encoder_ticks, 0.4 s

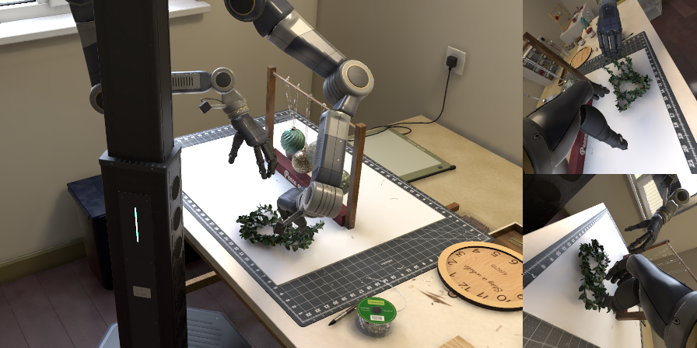R joints -78 -52 -69 61 97 105 -49, -67 -364 163, 39 -9 -92, 64 74 20, 30, tips 15 24 124, 21 69 125, 4 70 126, -12 70 122, -28 72 109. L joints -64 12 -10 80 31 -68 -47, 110 -207 201, -6 3 -100, 44 90 -1, 96, tips 15 12 123, 21 -106 124, 4 -107 125, -13 -106 122, -28 -104 102. Torso joints 750. Camera -1387 -538 1088, 84 17 -51, 21 -98 3
1164,1456,1258,2737,3150,3240,1490,30,15,24,124,21,69,125,4,70,126,-12,70,122,-28,72,109,1320,2187,1939,2964,2403,1273,1516,96,15,12,123,21,-106,124,4,-107,125,-13,-106,122,-28,-104,102,750

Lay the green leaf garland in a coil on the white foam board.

1176,1407,1244,2745,3139,3236,1668,30,15,24,124,21,70,125,4,70,125,-12,70,122,-28,72,109,1320,2187,1939,2964,2403,1273,1516,96,15,12,123,21,-106,124,4,-107,125,-13,-107,122,-28,-105,102,750
